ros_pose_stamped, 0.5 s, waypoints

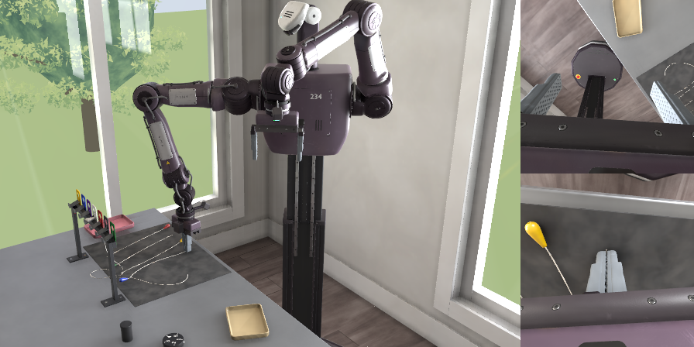R 100 -419 14, 1 0 -100, 62 78 0, 1. L 439 -67 505, 0 0 -100, 0 -100 0, 110. Camera 1940 54 1049, -92 -10 -37, -11 99 0
right_pose: {position: {x: 0.1002, y: -0.4187, z: 0.0140}, orientation: {x: 0.331, y: 0.944, z: 0.001, w: 0.004}}
right_gripper: {position: 0.0005}
left_pose: {position: {x: 0.4392, y: -0.0667, z: 0.5051}, orientation: {x: -1.000, y: 0.000, z: 0.001, w: 0.001}}
left_gripper: {position: 0.1100}

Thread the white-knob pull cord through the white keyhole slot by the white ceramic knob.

right_pose: {position: {x: 0.1005, y: -0.4186, z: 0.0137}, orientation: {x: 0.330, y: 0.944, z: 0.001, w: 0.005}}
right_gripper: {position: 0.0166}
left_pose: {position: {x: 0.4393, y: -0.0667, z: 0.5050}, orientation: {x: -1.000, y: 0.000, z: 0.001, w: 0.001}}
